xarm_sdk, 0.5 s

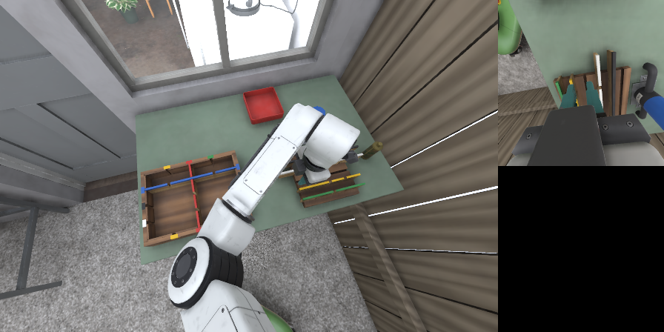R 734 159 108, 0 0 -100, 76 65 0, 22. Base. Head 27 67. Camera 494 221 644, 34 17 -92, 45 -89 0
arm.set_servo_cartesian([734.1, 159.1, 107.6, 179.9, -0.2, 130.9])
arm.set_gripper_position(202)
base.move(0.0, 0.0, 0.0)
head.move(26.6, 67.4)

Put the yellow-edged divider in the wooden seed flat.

arm.set_servo_cartesian([783.3, 64.2, 90.5, 180.0, 0.3, 130.9])
base.move(0.1, -0.1, 0.0)
head.move(26.5, 67.4)
